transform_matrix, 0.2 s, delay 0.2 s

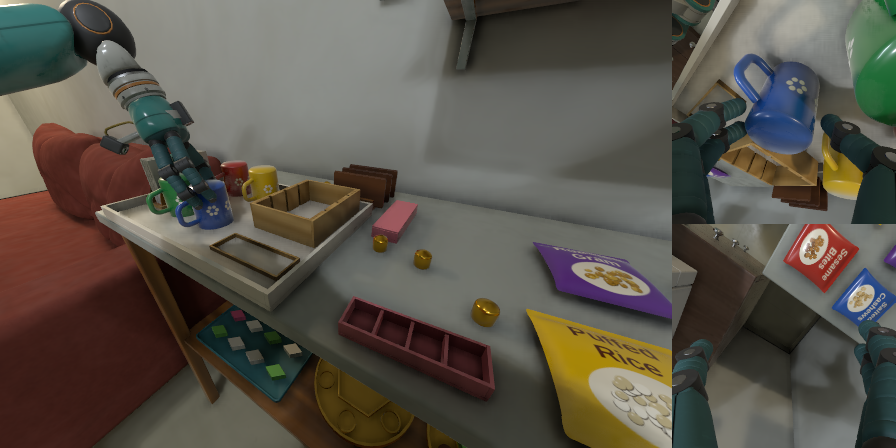R 426 -276 221, -1 0 -100, 64 77 -1, 126, tips 0 -75 146, 12 74 147, -12 74 147. L 275 466 62, 23 -37 -90, 52 83 -21, 66, tips 0 42 145, 12 -41 146, -12 -41 146. Base. Head 44 28. Camera 166 63 193, 64 61 -47, 69 -72 0
right matrix: -0.772 0.635 -0.010 0.426 0.635 0.772 -0.004 -0.276 0.005 -0.009 -1.000 0.221; gripper: 0.126; thumb: 0.000 -0.075 0.146; index: 0.012 0.074 0.147; middle: -0.012 0.074 0.147
left matrix: -0.824 0.518 0.229 0.275 0.417 0.829 -0.373 0.466 -0.383 -0.212 -0.899 0.062; gripper: 0.066; thumb: 0.000 0.042 0.145; index: 0.012 -0.041 0.146; middle: -0.012 -0.041 0.146
base: 0.000 0.000 0.000
head: 0.767 0.489

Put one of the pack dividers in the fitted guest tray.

left matrix: -0.824 0.518 0.229 0.272 0.417 0.829 -0.373 0.471 -0.383 -0.212 -0.899 0.088; gripper: 0.068; thumb: 0.000 0.043 0.145; index: 0.012 -0.042 0.146
head: 0.766 0.489
